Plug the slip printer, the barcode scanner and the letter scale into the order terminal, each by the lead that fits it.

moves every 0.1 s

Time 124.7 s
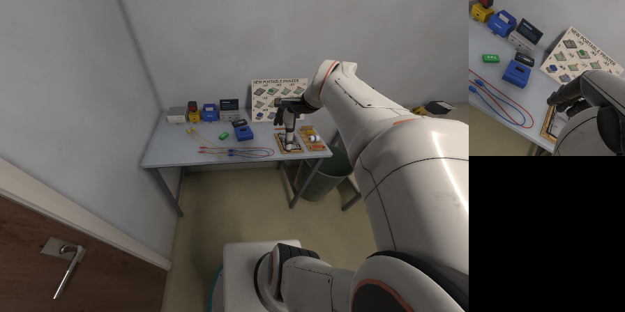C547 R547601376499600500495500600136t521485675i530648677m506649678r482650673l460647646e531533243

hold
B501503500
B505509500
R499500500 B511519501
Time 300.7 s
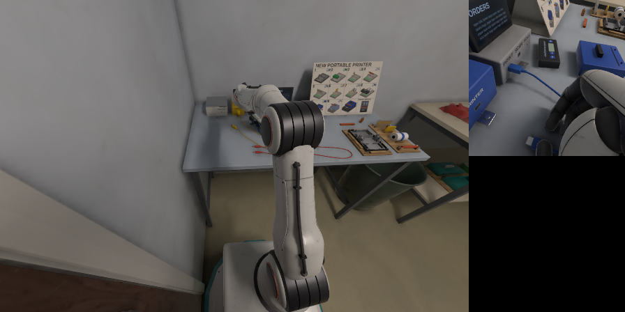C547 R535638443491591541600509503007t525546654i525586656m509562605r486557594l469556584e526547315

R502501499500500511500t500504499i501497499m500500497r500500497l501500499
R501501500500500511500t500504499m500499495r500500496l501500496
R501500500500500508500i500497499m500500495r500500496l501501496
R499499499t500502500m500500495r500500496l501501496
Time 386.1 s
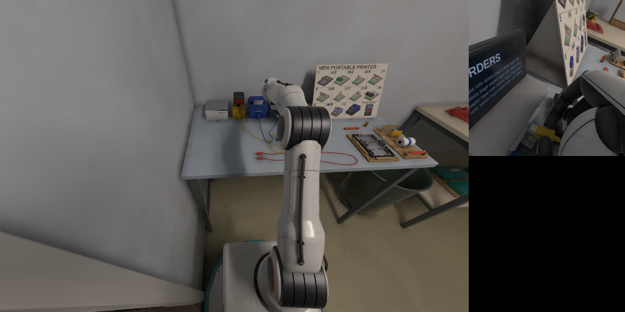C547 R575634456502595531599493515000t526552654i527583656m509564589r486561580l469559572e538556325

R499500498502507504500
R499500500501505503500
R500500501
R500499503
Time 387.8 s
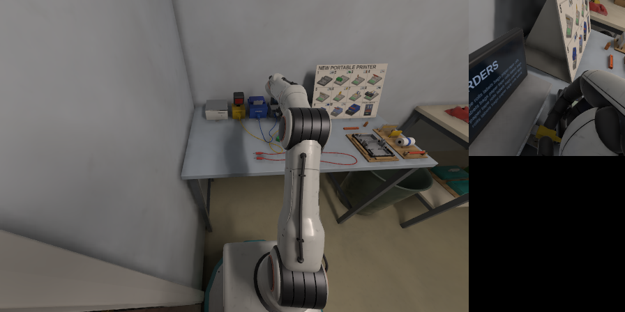C547 R574635458493595532599504512000t525552654i527583656m509564589r486561580l469559572e540558327

hold
R498498501500499501500
R499498499
R499499499500500501500
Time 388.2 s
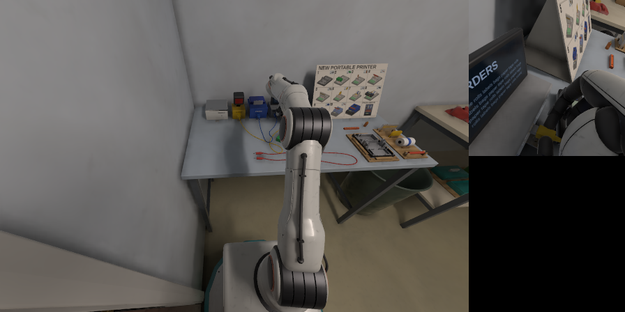C547 R574635458492594532599504512000t525552654i527583656m509564589r486561580l469559572e540557327

R499499499
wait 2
Rt505517490i502485493r500501499l500500499
R499498500500500501500t504513493i500489496m500501500
Rt504509495i500492498
Rt503507496i500494498
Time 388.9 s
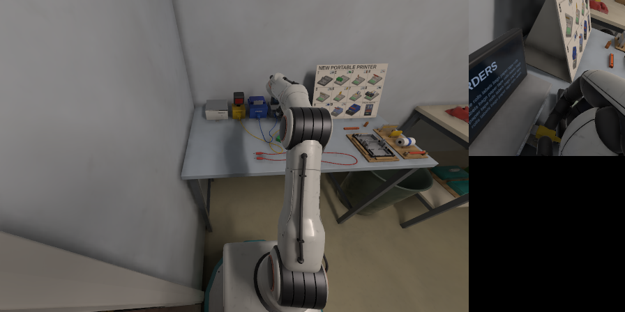C547 R574634458492594532599505512001t526552654i525583656m509564588r486562579l468559572e540557326

Rt502506497i501495498
Rt501505497i501496498
Rt500504498i500497499
hold
Rt501505497i501495498m500499502r500499501l501500502
R499499499t501512494i502489495m500499504r500499503l501499503
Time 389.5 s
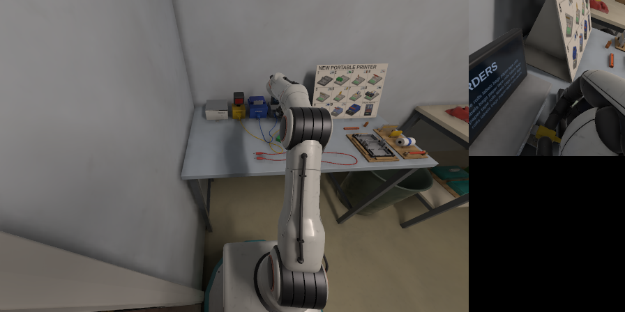C547 R574634458491594532599505512002t526551654i525584657m509565589r486562579l468559572e540557327

Rt503519490i504482490m500499503
Rt503521489i504480489m500500499r499500500l501500500
Rr500500498
Rl500501498
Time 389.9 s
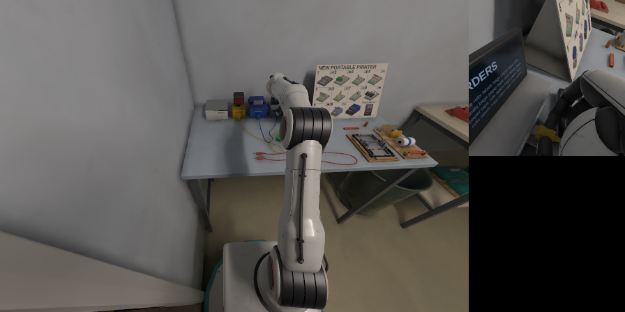C547 R573634458491594532599505512000t526552654i526584656m509564591r485561581l469559574e540557326

R499499499r500501498
R499499500500499499500m500500499
R498499500500499497500
R498499501500500498500
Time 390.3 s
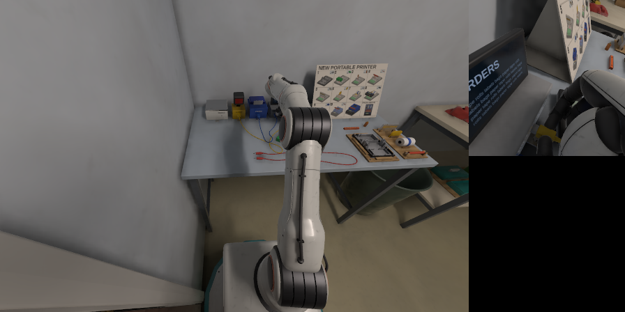C547 R573634458493595532599503513000t526552654i526584656m509564589r486561579l468559572e540557326

R499499503
R499499503
R499499503
hold
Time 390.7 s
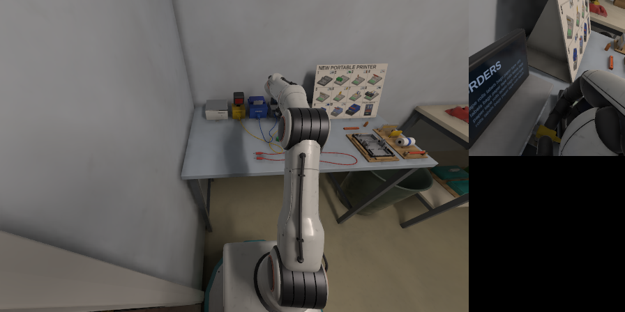C547 R573634458493595532599503512000t526552654i525584656m509564589r486561579l468559572e539558327

hold
R498499504
R498499505
R498499507
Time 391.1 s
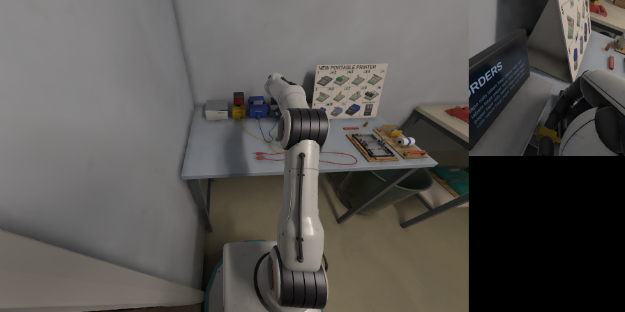C547 R573634459493595532599503512000t525552654i525584656m509564589r486561579l468559572e539559328

R498499507
R497499507
R497499508t504520490i504479488
hold
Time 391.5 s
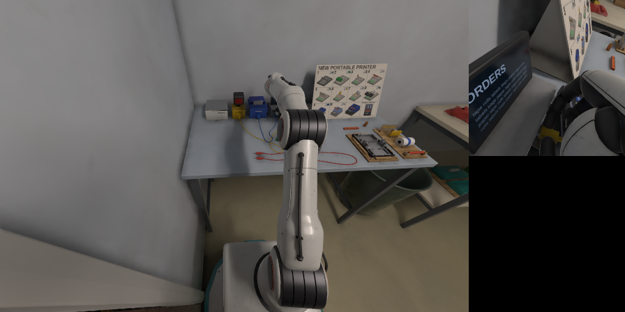C547 R573635460493595532599504511000t523553653i531584657m509564589r486561579l468559572e539560330

hold
hold
hold
R496496503
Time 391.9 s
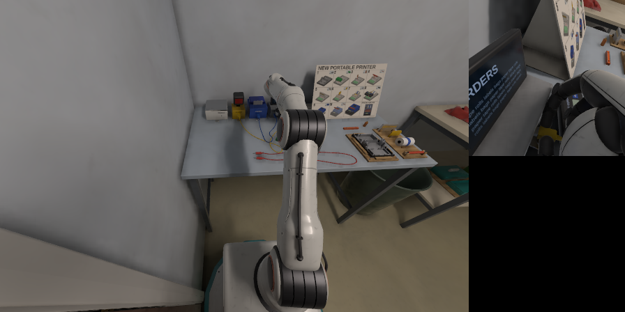C547 R574635460494594533600504506000t524553653i534583657m509564589r486561579l468559572e539560330

R497496498
R498496498
hold
hold
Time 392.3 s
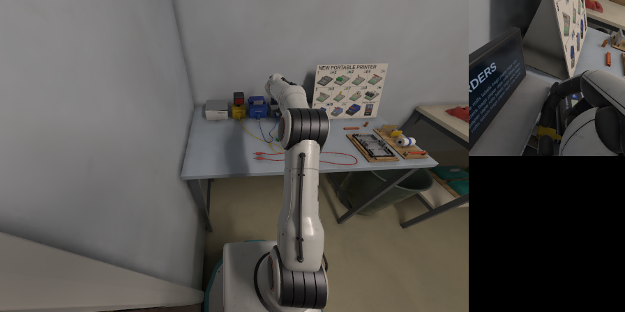C547 R574635458493594532600504509000t525554654i536583657m509564589r486561579l468559572e540559328

R496496501
hold
hold
hold
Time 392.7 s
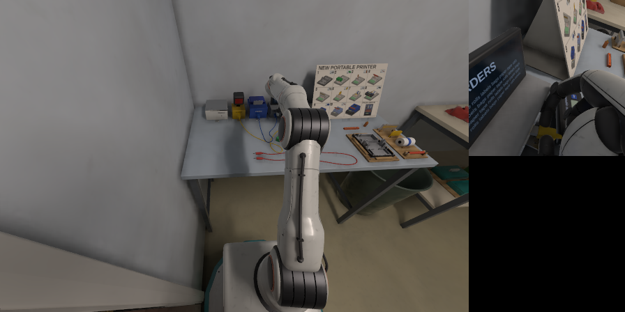C547 R574635458493595532599504510000t524554653i536583657m509564589r486561579l468559572e540558328

hold
Rt503514492i493483490
Rt502510495i492487493m500501499
R497498500t503507497i494489494
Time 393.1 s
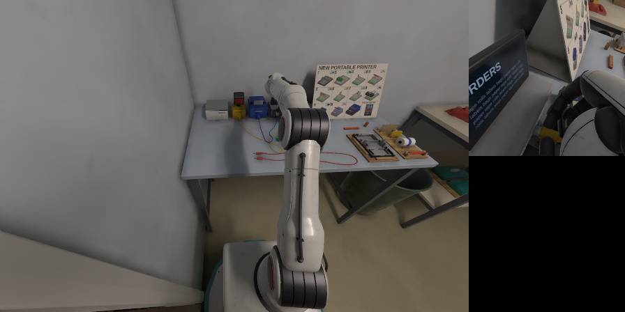C547 R573634458493595532599503511001t523552654i527584657m509564588r486561579l468559572e540558327

Rt503506497i499490495
Rt503506497i501492496
Rt502505498i501493497m500500501
Rt501505498i501494497
Rt501504498
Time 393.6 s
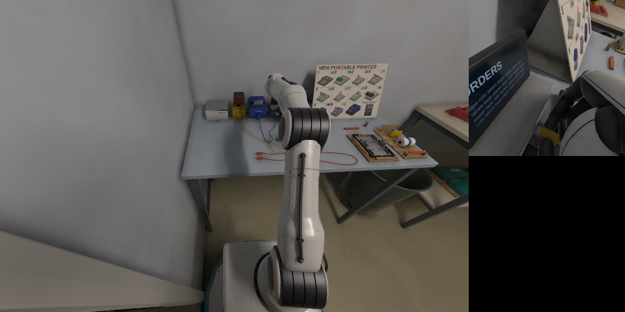C547 R573634458493595532599503512002t523551654i525584657m509565589r486561579l468559572e540558327

Rt500504499i501495498
hold
Rt500505498i501494497m500499501l501500501
R500499499500500501500t501509496i502491495r500499501l501499501
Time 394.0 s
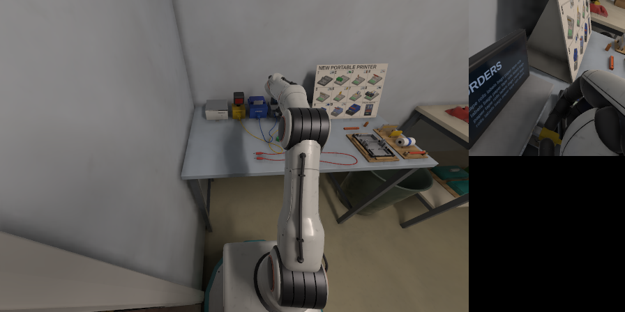C547 R573634458493595532599503512002t522551654i525584657m509564590r486561579l469559572e540558327

Rt501511495i502489494
R500499500l501500500
R500498501m500500499r500501499
R499498502t502510496
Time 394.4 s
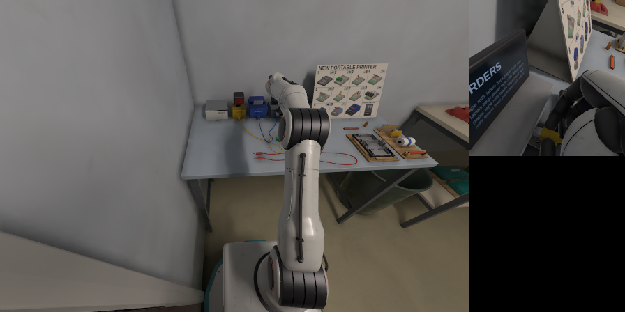C547 R573634459492595532599504512001t521551653i525583656m509564589r486561580l469559573e540558327

R499499503
R498499504
R498499504
hold
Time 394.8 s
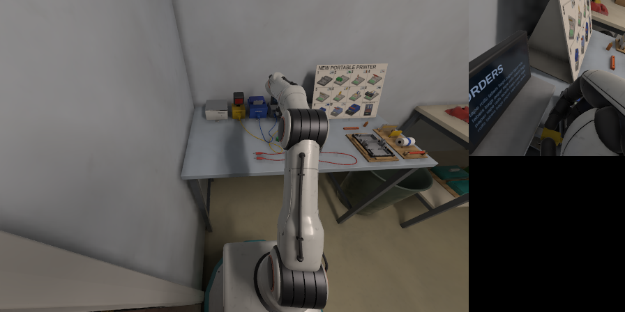C547 R574634460492595532599504512001t521552653i525584656m509564589r486561580l469559572e540559329

R497499502
hold
Rt501509496i502488494
R497499502500500500500
R497499501500503500500
R496499500500507500500
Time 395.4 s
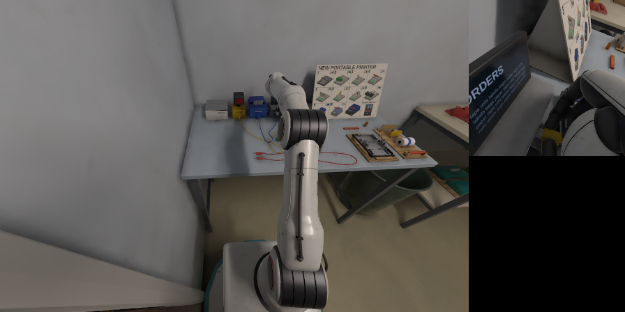C547 R574634460493595532599504511000t519552653i525584656m509564589r486561580l469559572e540560329

R496499500500510500500
R496499501500510500500
R496499503500506499500
R497500504
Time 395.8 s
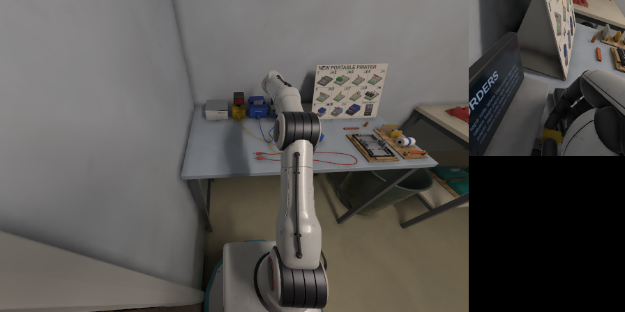C547 R573634460497594533600504497000t519552653i525584656m509564589r486561580l469559572e538564332

R497500503500500500500
hold
hold
R498501501500500501500
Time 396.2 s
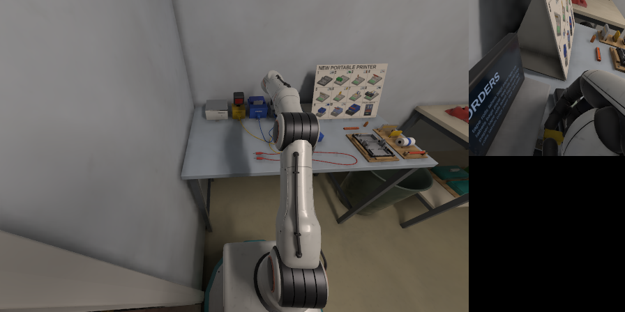C547 R573634461497594533600504496000t518552652i525584656m509564589r486561580l469559572e538564333

R498503500
R498503501500499501500
R497502502
R497502503
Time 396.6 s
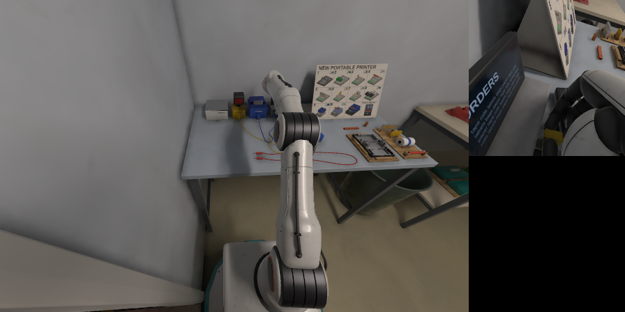C547 R573634461496594533600506497000t518552652i525584656m509564589r486561580l469559572e539564333

R497502504
R497502504
hold
hold
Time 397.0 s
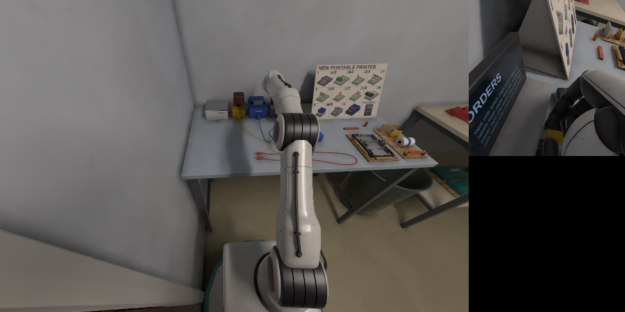C547 R573634461495594533600506497000t518553652i525584656m509564589r486561580l469559572e539565334

hold
R498500498
R499499495t504508498
R500499493
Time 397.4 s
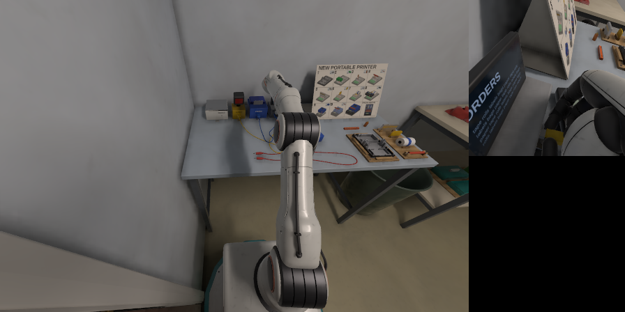C547 R573634461495594533600506497000t519552652i525584656m509564589r486561580l469559572e539564332

R500498492
R502496490
R505495489500501500500
R516494492501502501500
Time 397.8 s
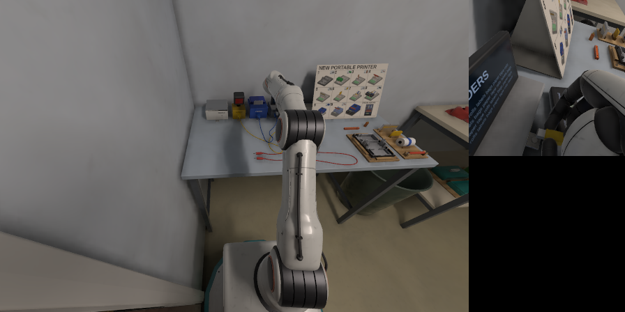C547 R574633457496594533600506496000t519552653i525583656m509564589r486561580l469559572e539560329

R526495495502502503500
R533495496503502504500
R531495497503502503500
R526498497502502502500
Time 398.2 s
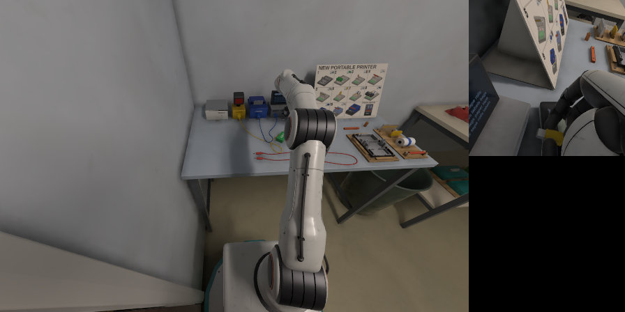C547 R586632456493593537599511494000t519552653i525583656m509564589r486561580l469559572e544559328

R518501498501502501500
R510504499501501501500
R503505499501500500500
hold
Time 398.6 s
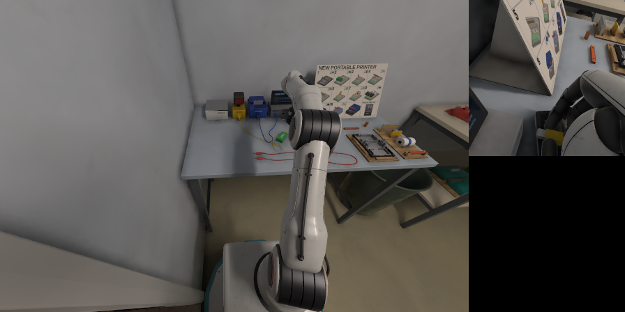C547 R591634455491592538599512492000t519552653i525583656m509564589r486561580l469559572e547559328

hold
hold
hold
hold
R500499502
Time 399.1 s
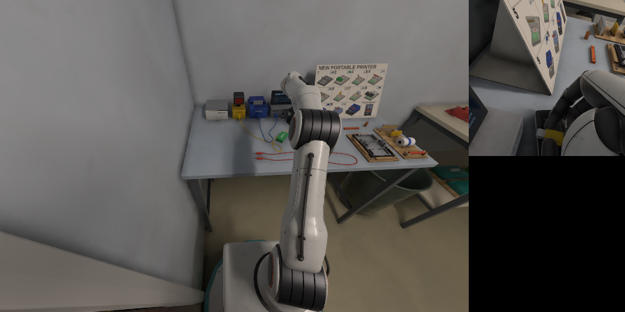C547 R591634455492592538599512493000t519552653i525583656m509564589r486561580l469559572e546559328

R501500504
R501500505
R500500503
R500501501
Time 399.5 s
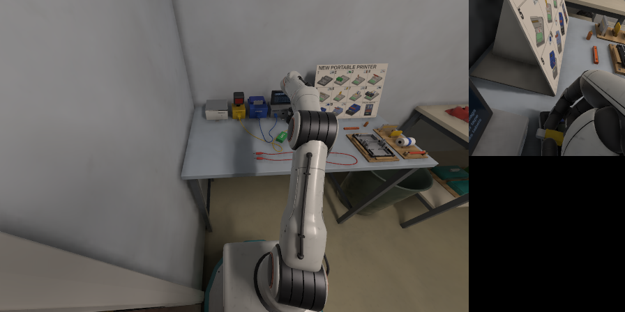C547 R591634458492592538599512492000t519552653i525583656m509564589r486561580l469559572e547561329

R500501500
R500501499
R500499499
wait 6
Rt501504499i501495498
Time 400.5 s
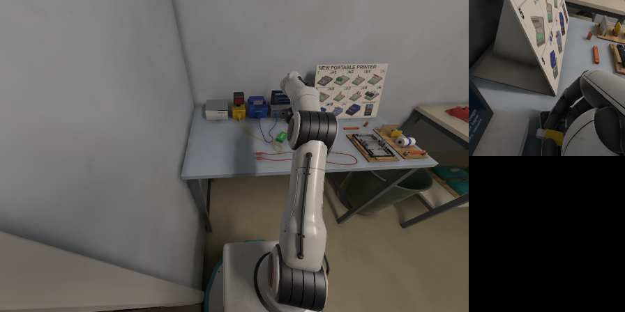C547 R591634458492592538599512492000t519552653i525583656m509564589r486561580l469559572e547562330

Rt500499500i500500501
Ri500501500
Rt501499500i500502500
Rt501499499i500503499
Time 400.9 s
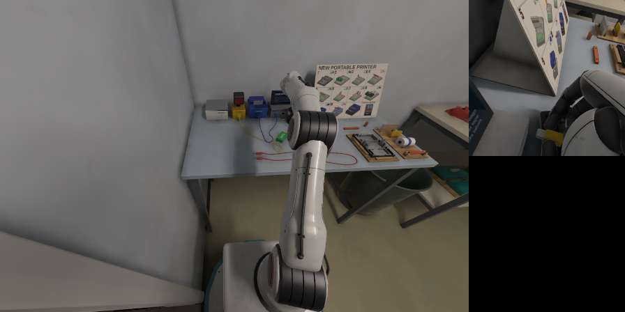C547 R591634458492592538599512493003t518550653i525584657m509564589r486561580l469559572e547562330

Rt500498500
hold
Ri499501500
hold
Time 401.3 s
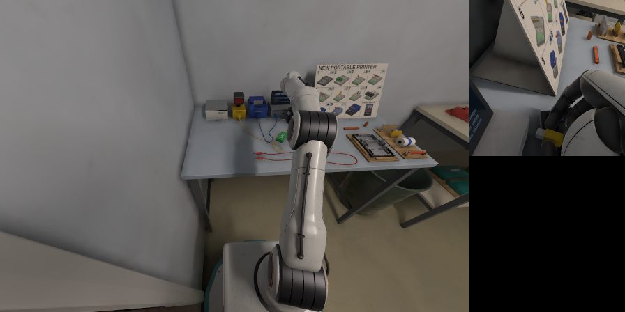C547 R591634458492592538599512493006t519548653i525586656m509564589r486561580l469559572e547562330

Ri499501501
hold
hold
R501499495500498500500
R502499490499494501500
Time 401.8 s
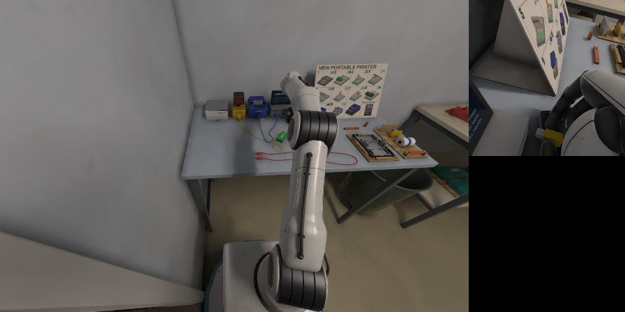C547 R591634458492592538599512493006t518548653i525587656m509564589r486561580l469559572e547561329

R502498488499494501500
R501499489
R500499492500499500500t501500500m500499503r500499502l500499502
Rt503500500m500499507r500500504l500498505
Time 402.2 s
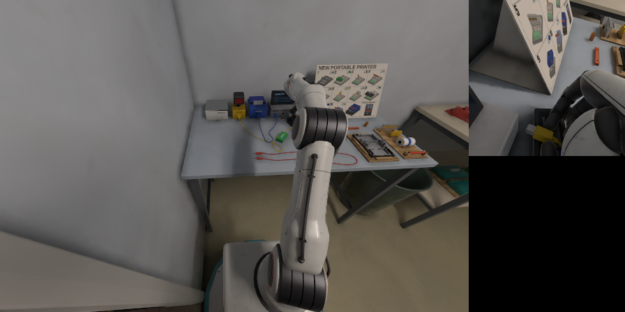C547 R592634453489592537599512499006t519548653i525587657m509563590r486561580l469559573e547556325

R500499498m500499508r500500505l500498505
Rt503499501m500500508r499501505l501499505
Rt502499501m500500506r500496505l502498504
Rr500497505l501499503
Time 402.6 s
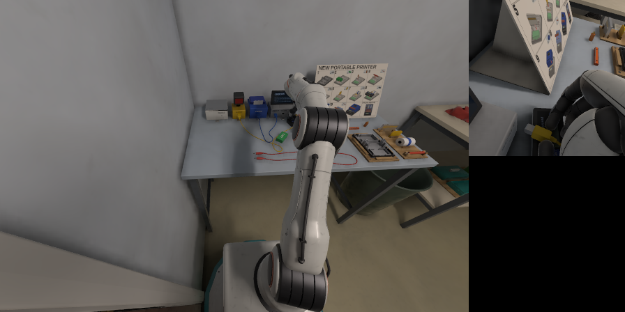C547 R592634453489592536599512499007t522547654i525587657m509562599r486561587l469557579e547556324

hold
R499499500
hold
Ri500499500
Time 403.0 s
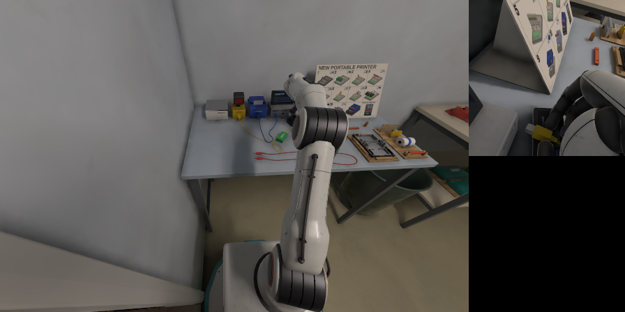C547 R592634453489592536599512499007t523546654i525587657m509562601r486558590l469556581e547556325

hold
hold
R500499498499500493500t502503500i501496499m499500504r500499503l501500503
R499498498499500487500t502505500i501494499
R497498500500500488500i500495500m500500503
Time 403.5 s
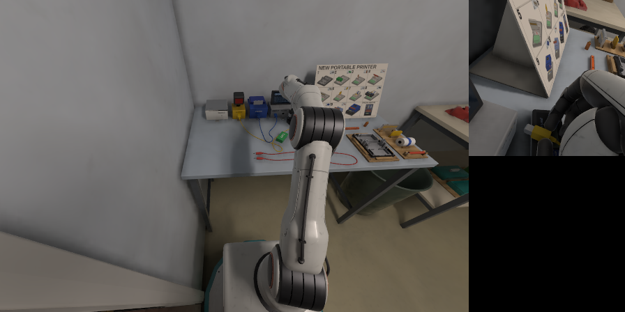C547 R592634453497593535600503499003t524549655i526584657m509562604r486557593l470555584e545556325

R498499500500500491500t500499500i500499500
R499499499500500495500t500501499i500499499m500500498r500500498l500500498
Rm500500496r500500496l500500497
Rt500503499i500497499m500500495r500500496l501500496
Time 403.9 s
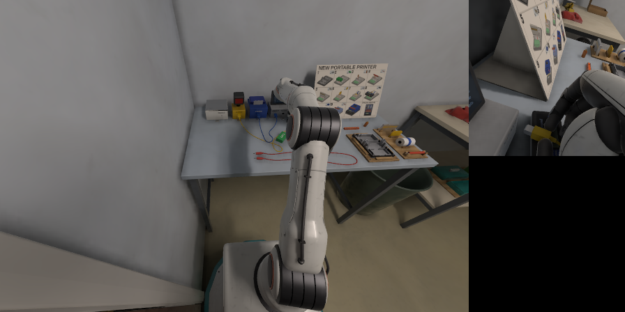C547 R592634453505593535600495499003t524549655i525584657m509562603r486557591l470556582e544556325

Rm500500496r500501496l501501497
Rm500500496l500501497
Rr500501498
R501500499500500505500
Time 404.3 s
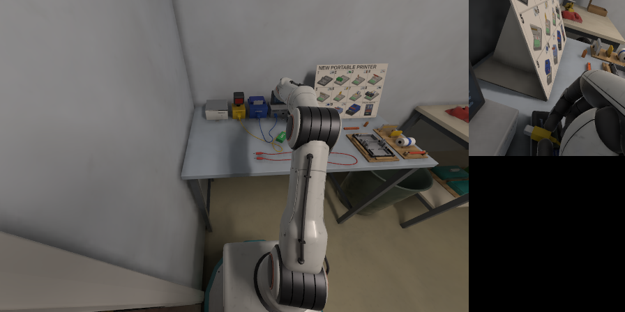C547 R592634453505593535600495499003t524549655i525583657m509562597r486558587l469557578e544556325

R502500499500500510500
R504500499500500513500
R503500499501500513500
hold
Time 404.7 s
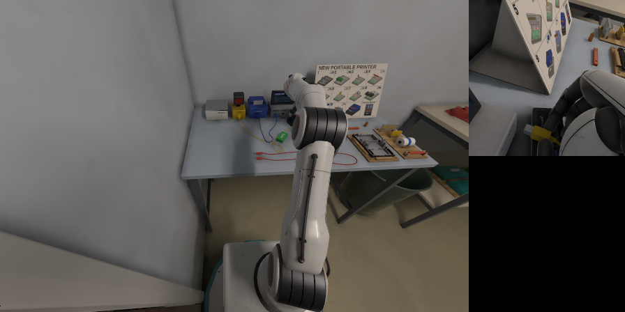C547 R592634453490593536599512499002t524549655i526583656m509562597r486558587l469557578e547557325

R500499499500499503500
hold
hold
Rt501504498
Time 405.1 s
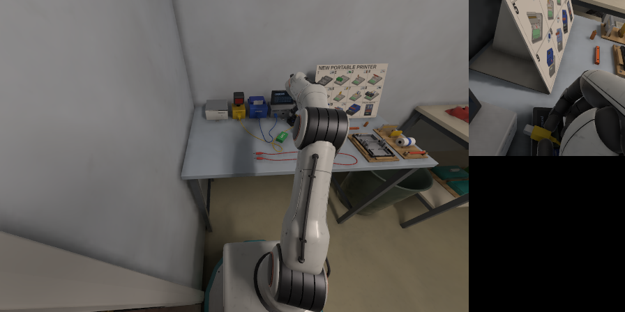C547 R592634453487593536599514500002t524549655i526583656m509562597r486558587l469557578e548557325

Rt501507497i501494497m500501499r499501499
Rt502511495i502490495m500501497r499501497l501501498
R500499499t502512495m500500496r500501496l501501497
R499495499t502512495i502490496m500500496r500501496l501501497
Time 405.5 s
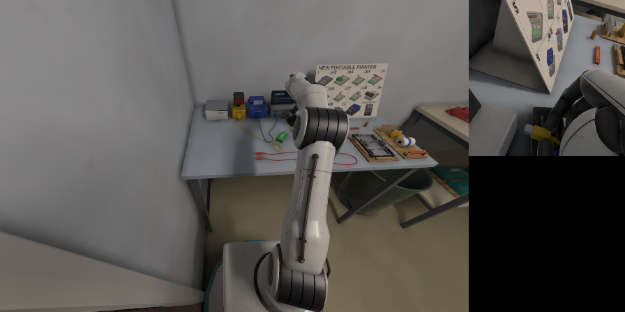C547 R592634453487593535599514500001t524550654i526582656m509562593r486559583l470558576e548557325

R496492499500500499500m500501496r500501496l500501497
R485492498500499495500
R473495497500498491500m500501498r500502498l500501498
R466497497500498489500
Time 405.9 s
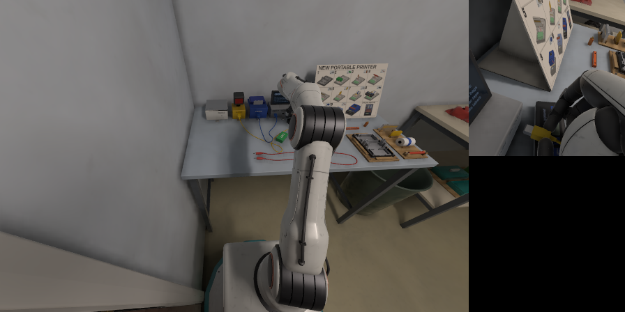C547 R585632452494593535600505502002t524550654i526581656m509564590r486561580l469559573e544555323

R466498496500498489500
R473501497500499491500
R480503498500499494500
R489504499499499497500
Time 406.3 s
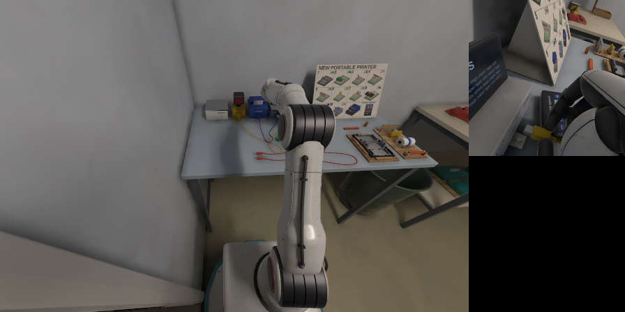C547 R576633451505593536600494503002t524550654i526581656m509564590r486561580l469559572e537553322

hold
hold
hold
R500502502503502502500
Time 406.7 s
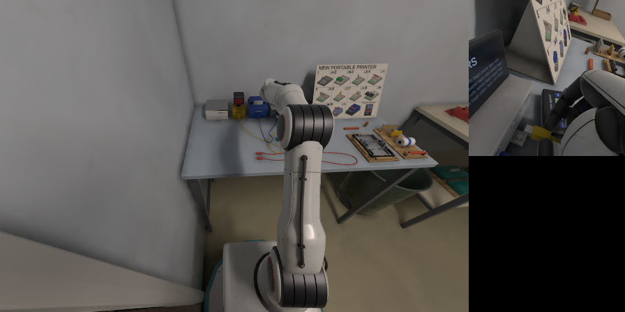C547 R575633451505593535600493503002t524550654i526581656m509564590r486561580l469559572e537553322

R500505505505503503500
R500504506504502502500
R500500505
hold
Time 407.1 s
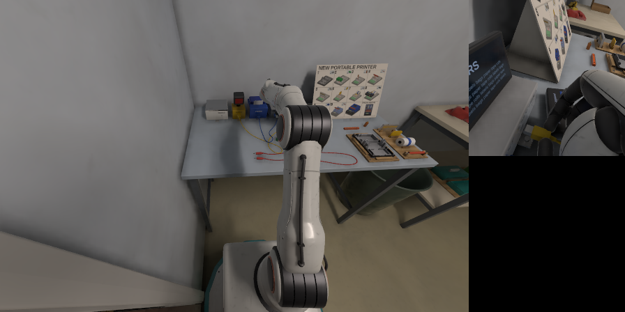C547 R575635454504592539600496500002t524550654i526581656m509564590r486561580l469559572e537554323

R500499500
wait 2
R500499501499500500500
R500499502
R500499503499500501500
